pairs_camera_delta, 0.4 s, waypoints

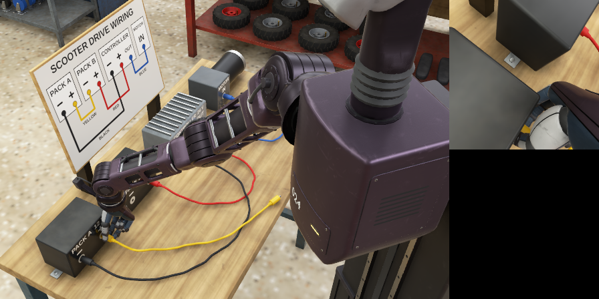R -290 216 1277, -33 92 22, 41 -7 91, 12, tips 11 29 104, 20 53 105, 5 53 105, -9 36 47, -19 35 43. Base. Camera 1072, 0 -73 -68

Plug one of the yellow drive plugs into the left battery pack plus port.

position x=+3 y=+2 z=-1 rotation rx=-0.1 ry=+0.0 rz=-0.2 grip=+14 thumb thumb_x=+1 thumb_y=-8 thumb_z=+0 index index_x=+0 index_y=+6 index_z=+0 middle middle_x=+0 middle_y=+7 middle_z=+0 ring ring_x=+0 ring_y=-1 ring_z=+3 little little_x=+1 little_y=-3 little_z=+3 | base forward=+0 left=+0 turn_left=+0.0
